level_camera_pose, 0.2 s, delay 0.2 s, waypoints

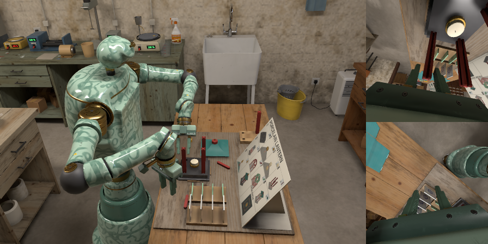R -85 775 794, 0 100 0, -71 0 71, 40. L -34 849 1101, -6 75 -66, 100 0 -9, 34. Base. Camera 1839, -2 53 85, 100 4 0
R479694449500600500429500571040 L492712525494575434600500491034 B500500500

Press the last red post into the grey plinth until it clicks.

R479694449500600500430500572040 L492708526494575434600500492034
